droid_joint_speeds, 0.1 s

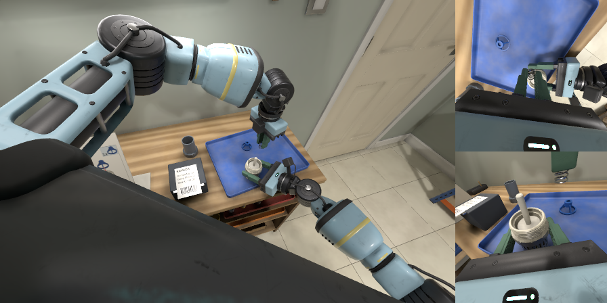R joints 55 19 -66 80 -68 22 -74, 495 87 48, 26 93 -25, 96 -27 0, 60. L joints 117 13 -116 76 -76 70 24, 547 73 140, 1 1 -100, -56 -83 -1, 15. Torso joints 472. Base. Head 23 52. Camera 139 29 585, 57 24 -78, 39 -92 0

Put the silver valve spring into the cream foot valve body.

[0.00, 0.00, 0.00, -0.01, 0.00, 0.00, 0.00, 0.55, 0.23, 0.25, -0.01, 0.78, -0.09, -0.05, 0.49, 0.88, 0.000, 0.000, 0.000, 0.00, 0.00, 0.00]
